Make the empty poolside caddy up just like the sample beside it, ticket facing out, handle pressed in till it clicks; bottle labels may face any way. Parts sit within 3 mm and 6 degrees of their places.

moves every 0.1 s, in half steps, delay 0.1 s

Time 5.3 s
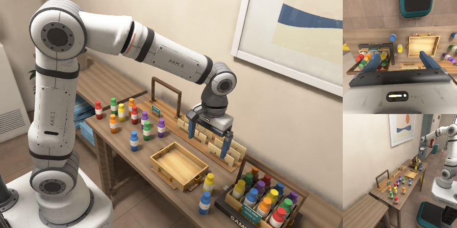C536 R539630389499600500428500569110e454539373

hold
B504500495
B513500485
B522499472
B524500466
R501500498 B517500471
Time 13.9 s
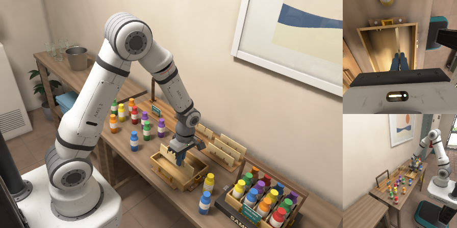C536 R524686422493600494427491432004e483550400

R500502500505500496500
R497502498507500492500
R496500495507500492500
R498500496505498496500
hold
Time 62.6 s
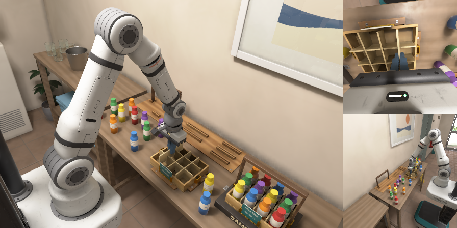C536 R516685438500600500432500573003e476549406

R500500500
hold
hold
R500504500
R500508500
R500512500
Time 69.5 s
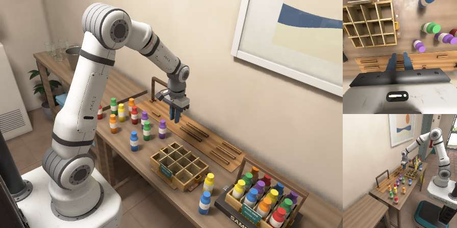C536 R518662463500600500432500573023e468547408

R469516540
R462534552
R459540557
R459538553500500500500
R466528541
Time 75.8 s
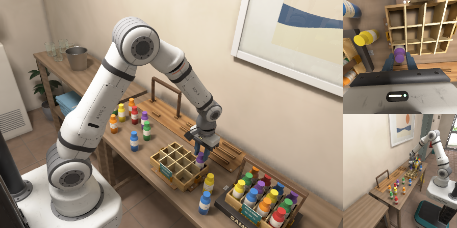C536 R545678425500600500432500573034e487552398

hold
R499478497
R496456502500500500513
R477450519
R455460541
R435480559
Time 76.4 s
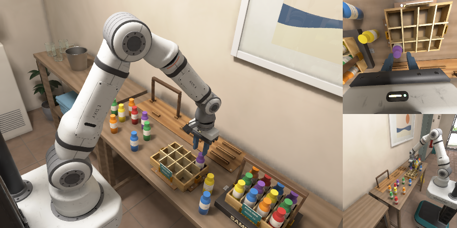C536 R541669429500600500432500573046e480548397

R425496567
R420504571
R420506571
R420506571
R421506569
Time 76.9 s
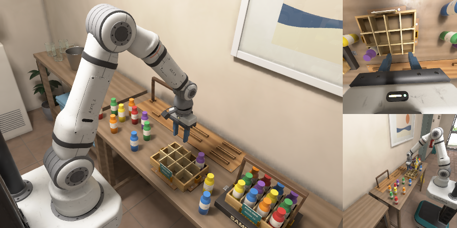C536 R521669447500600499432501573047e470546403

R420504571
R418504570
R420506568
R421506569
R424504569
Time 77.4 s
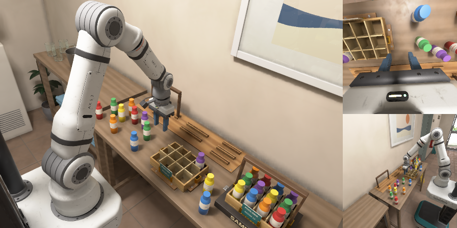C536 R500671465500600499432501573047e463546411

R427504564
R443504548
R462504533
R483500518
hold
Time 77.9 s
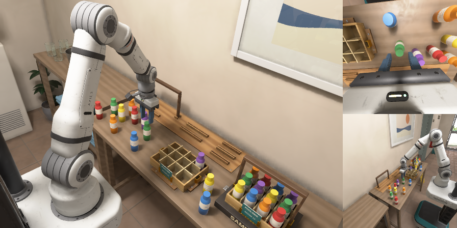C536 R487672476500600499432501573047e459548417

hold
hold
R500500500
R500502500
R500518496
R501534494
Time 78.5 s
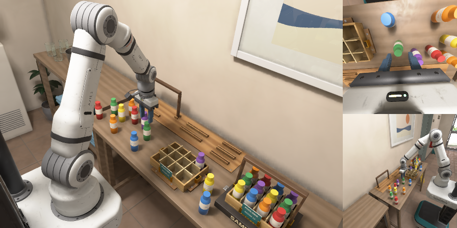C536 R487672476500600500431500573047e459548417

R504538493
R503532495
R500518496
R499508497
hold
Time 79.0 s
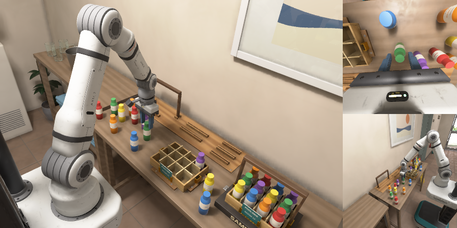C536 R488680475500600500432500573047e461550420

R500500500500500500473
hold
hold
hold
hold
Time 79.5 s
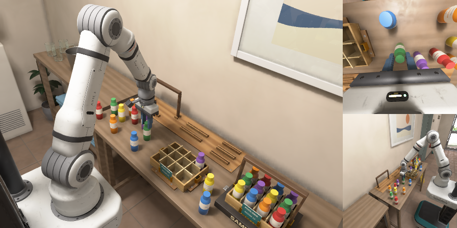C536 R488680475500600500432500573025e461551421

hold
hold
R500498500500500500494
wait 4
R501476498
R503452495
R513428482
R528420465
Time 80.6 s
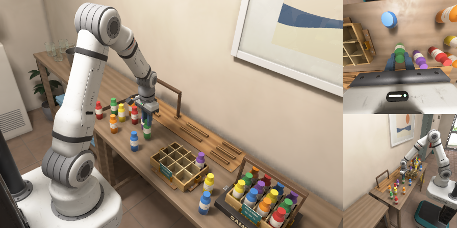C536 R488673474500600500432500573024e459547415

R547434444
R559458428
R567480419
R571490417
R572496415
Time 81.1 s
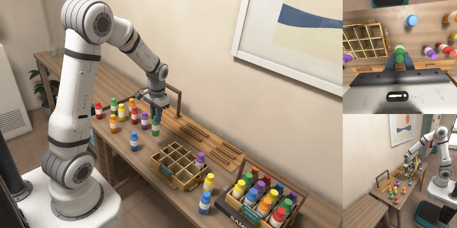C536 R504661456499600500432499573024e459542400

R572496415
R572496415
R572494415
R572496415
R572496415
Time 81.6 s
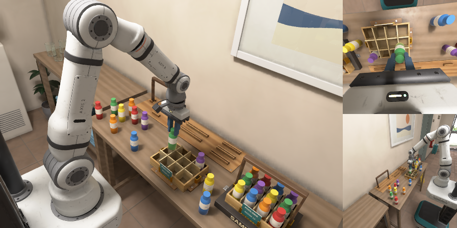C536 R520659436499600500432499573024e464542392

R569496416
R565498422
R548506443
R530516465
R514514485
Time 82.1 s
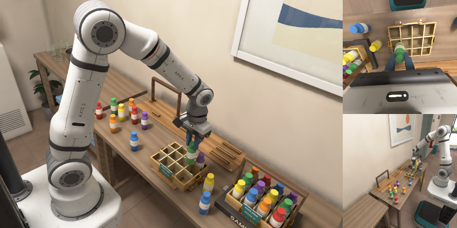C536 R535660418499600500432499573024e470543389

R505506496498500499500
hold
hold
R500524500
R500550500
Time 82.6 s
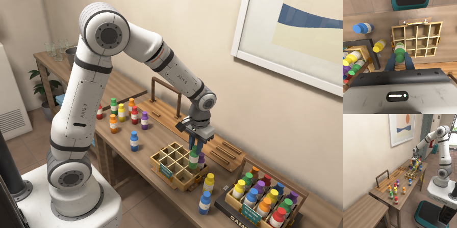C536 R536663416500600500431500573024e472543389

R500568500
R500566500
R500550500
R500532500500500500510
R500514500500500500509
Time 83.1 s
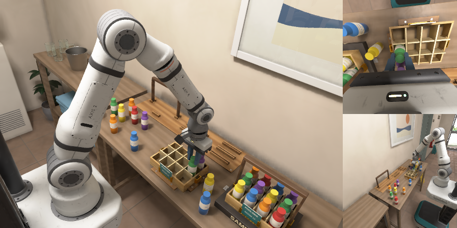C536 R536677417500600499432500573024e481548393

hold
hold
hold
hold
hold
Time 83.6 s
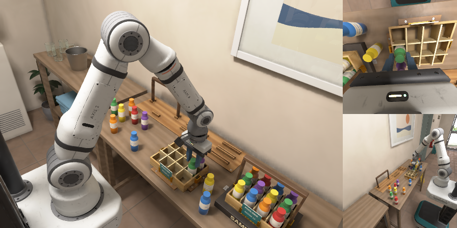C536 R536678417500600499432500573033e481548393

hold
R500474500
R494450506500500500513
R474448531
R453464563
R439484587500500500500
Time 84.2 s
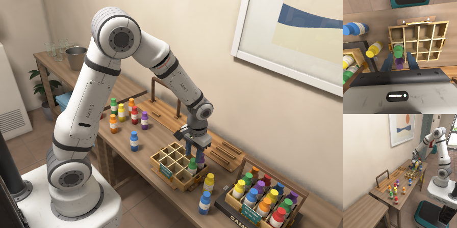C536 R533669421500600500432500573046e473545393

R431498592
R427504594
R429504595
R431504596502500501500
R431506596
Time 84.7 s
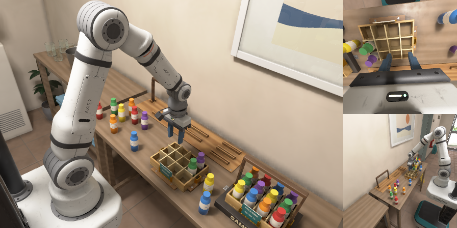C536 R516669445501600499432501573046e466544402

R428506597
R428506597
R429504595
R429504595
R431504596
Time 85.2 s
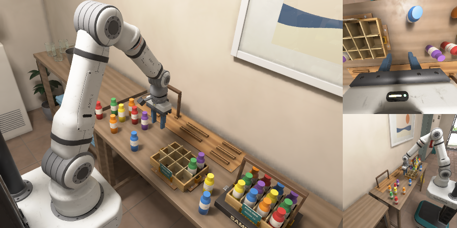C536 R498670469501600499432501573046e461547414

R429506595
R429506595
R429504595
R432504594
R435504589
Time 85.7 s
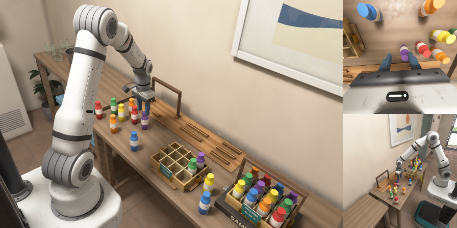C536 R479671494501600499432501573046e456554428

R449504570502500501500
R462502547
R481500524
hold
hold
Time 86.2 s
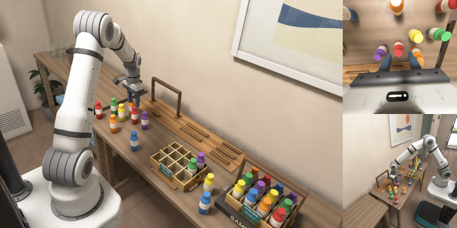C536 R469672508500600499432501573046e452558435

hold
hold
R503514495
R506530490
R505538491
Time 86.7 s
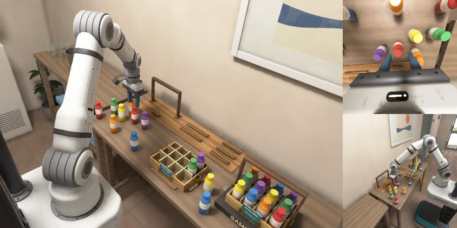C536 R470674507500600500432500573046e453558436

R502534497
R500522500
R500508500
hold
R498498499502500501473
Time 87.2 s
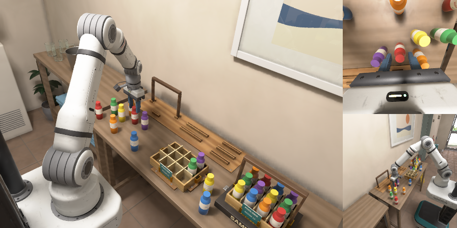C536 R470679506500600500432500573046e454560438

hold
R500500500500500500500
hold
hold
hold
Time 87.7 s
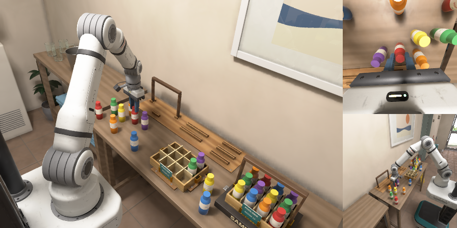C536 R470680506500600500432500573024e454560438

hold
R500500500500500500494
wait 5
R500476500
R500448500
R500416500
R500400496
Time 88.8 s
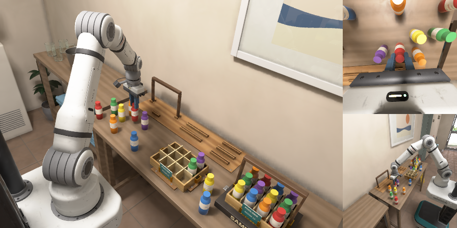C536 R470670506500600500432500573024e453557433

R510394483
R521402466
R536430440
R548462419
R555490407
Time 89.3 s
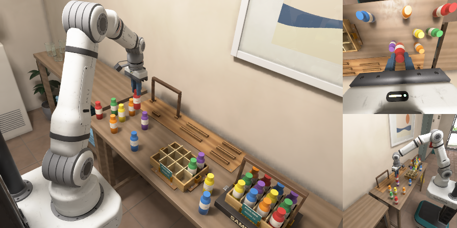C536 R479649492500600501432499573024e452547417

R557504404
R557512404
R557514404
R557514404
R557514404
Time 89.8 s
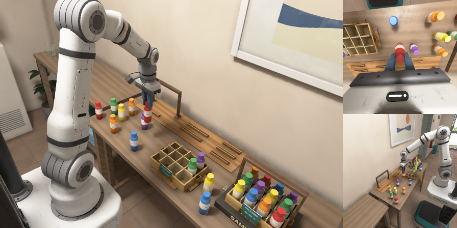C536 R492652470500600501432499573024e454542402

R557514401
R557512404
R557512404
R557514404
R558514402
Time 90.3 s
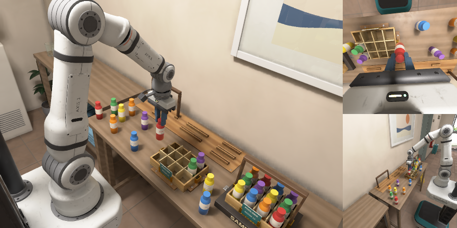C536 R506656444499600501432499573024e456540392

R558512402
R557514404
R559514405
R558514407
R553512411
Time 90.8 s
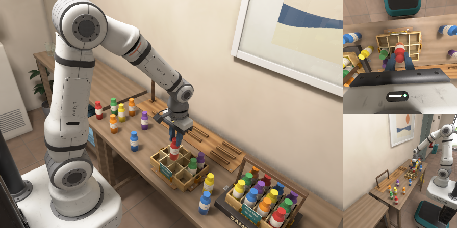C536 R522660417499600501432499573024e460540386

R543510428497500498500
R530506450
R517502475
hold
hold
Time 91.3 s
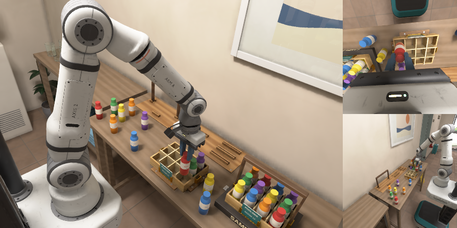C536 R528661408500600500432500573024e463540384

hold
hold
R500526500
R500552500
R500568500
R502564501
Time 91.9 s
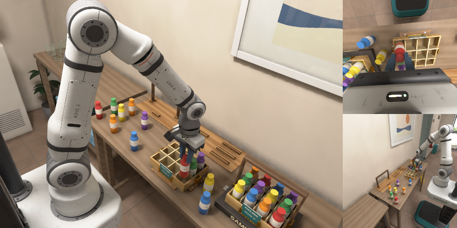C536 R528668408500600500432500573024e469542387

R500550500
R500532500500500500510
R500514500
hold
hold
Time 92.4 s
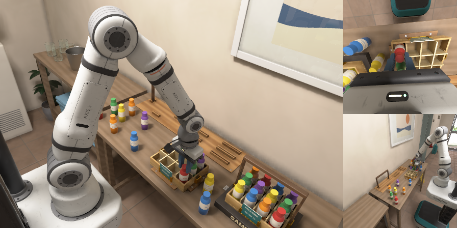C536 R528678408500600500432500573034e475545389

hold
hold
hold
R500478500
R503456495500500500513
R514452473
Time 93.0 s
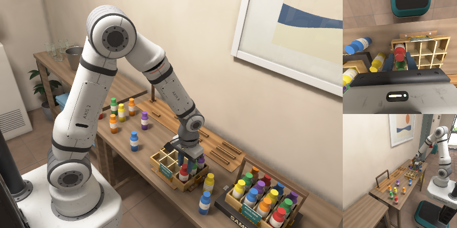C536 R528673408500600500432500573034e472543387

R530466446
R543488423
R550502413
R550512413
R549512418
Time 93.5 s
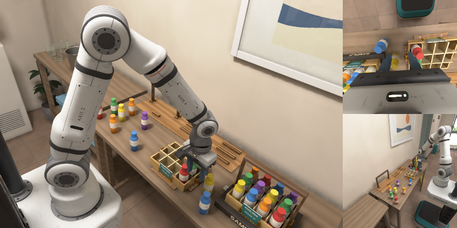C536 R540671388500600500432499573047e475544380

R537510434
R525506454
R513502478
R504502493
hold
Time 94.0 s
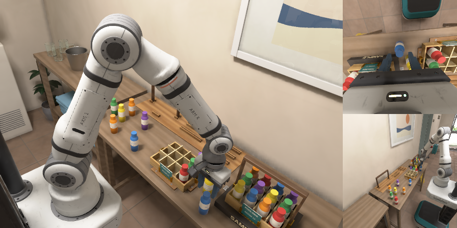C536 R544672380500600500432500573047e480546377

hold
R500516500
R502534501
R502540501
R502532501
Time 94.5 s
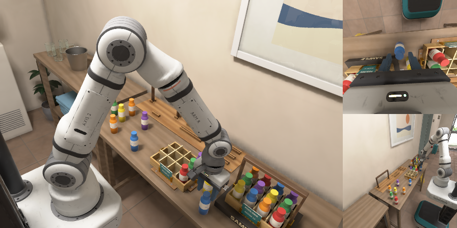C536 R544677380500600500432500573047e484548377

R500518500
hold
hold
R500500500500500500473
hold
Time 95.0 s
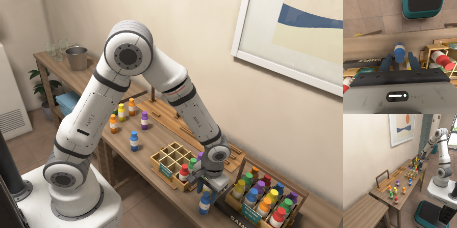C536 R544680380500600500432500573045e486549377

hold
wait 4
R500498500500500500494
hold
hold
hold
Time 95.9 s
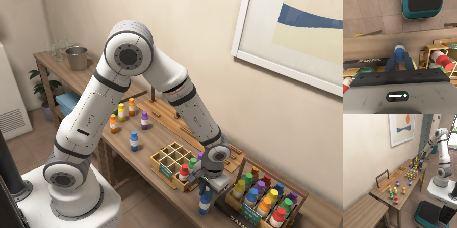C536 R544680380500600500432500573024e486549377

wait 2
R500476500
R500450500
R498422503
R497404510
R495400527
R492408549
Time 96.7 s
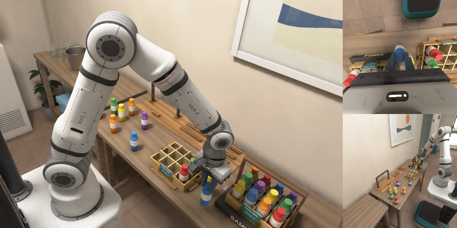C536 R544662381500600500432500573024e472543377

R489428573
R488446591
R486464601
R486474606
R485480607
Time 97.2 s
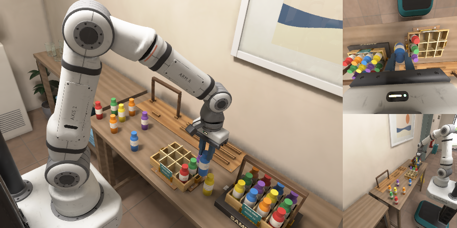C536 R541647405500600499432501573024e464540383

R485484607
R485500607
R484520600
R490552575502500501500
R495576548
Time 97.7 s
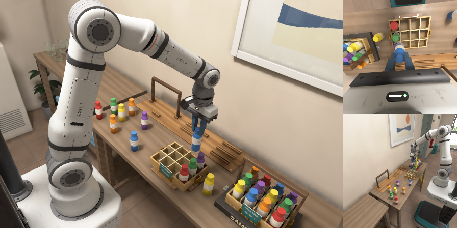C536 R537647429500600499432501573024e468543392

R497574521
R498554508
R500526500
R501508498
hold
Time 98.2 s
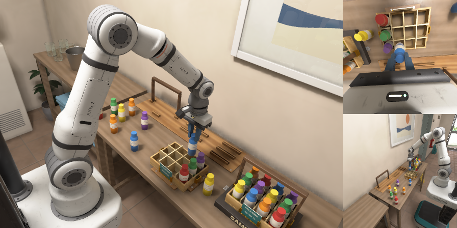C536 R537661434499600500432500573024e474546396

hold
R500524500
R500552500
R500568500
R498566499
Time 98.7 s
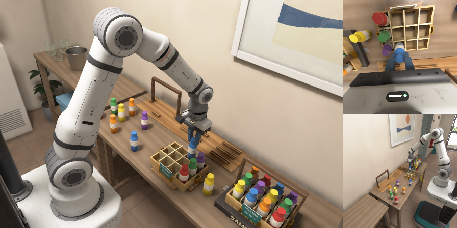C536 R537670434499600500432500573024e479548399

R499550497
R500532500501500498510
R498514499
hold
hold
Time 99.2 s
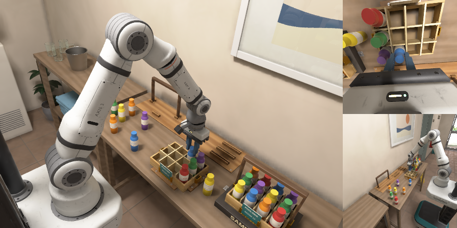C536 R537678433500600500432500573034e483551401

hold
hold
R500474500
R503452495500500500513
R514448464
R528464430
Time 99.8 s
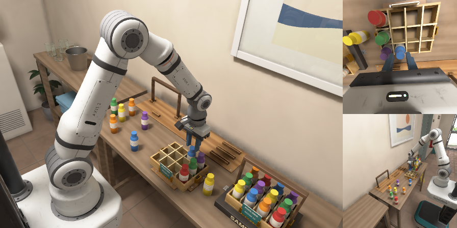C536 R538670431500600500432500573043e479548398

R539484407
R543498397
R542504395
R541508401
R530514427
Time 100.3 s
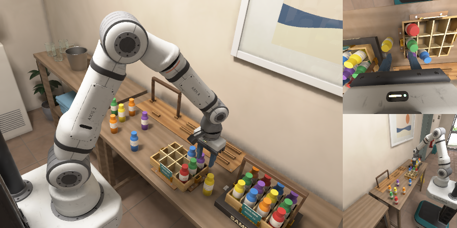C536 R548669405500600501432499573047e482547387

R518520457
R509514482
hold
hold
hold
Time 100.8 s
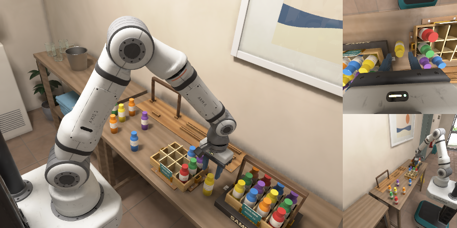C536 R550672400500600500432500573047e485549385

R500518500
R500534500
R503540499
R502532501
R500518500
